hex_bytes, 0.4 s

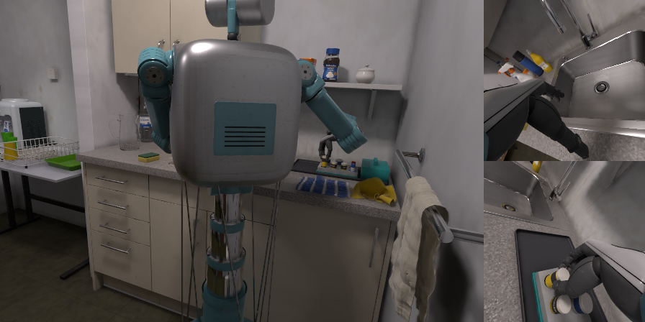R 437 329 1449, -1 100 -1, -31 1 95, 21, tips 15 29 124, 21 66 125, 4 65 125. L -98 270 1378, 0 100 0, 26 0 -96, 96, tips 15 12 123, 21 -106 124, 4 -106 125. Base. Camera 706, 1 25 97, 100 -5 0

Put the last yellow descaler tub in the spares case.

7FE80B8717F27DB800EE2800800800800800800800800800800800800800800800000800800800800800800800800800800800800
